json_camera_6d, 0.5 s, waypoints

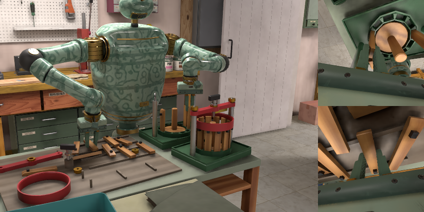R -285 158 1456, -12 89 43, -87 12 -48, 24. L 139 10 1586, 0 95 31, -100 2 -6, 11. Base. Camera 570, 1 -96 -26
{"right": {"position": [-0.285, 0.158, 1.456], "rotation": [0.481, 0.432, -0.763, -0.869, 0.117, -0.481], "gripper": 0.024}, "left": {"position": [0.139, 0.010, 1.586], "rotation": [0.064, 0.309, -0.949, -0.998, 0.019, -0.061], "gripper": 0.011}, "base": [0.000, 0.000, 0.000]}

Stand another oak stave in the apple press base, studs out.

{"right": {"position": [-0.285, 0.158, 1.456], "rotation": [0.480, 0.433, -0.763, -0.869, 0.117, -0.481], "gripper": 0.000}, "left": {"position": [0.140, 0.011, 1.587], "rotation": [0.064, 0.311, -0.948, -0.998, 0.019, -0.061], "gripper": 0.024}, "base": [0.000, 0.000, 0.000]}
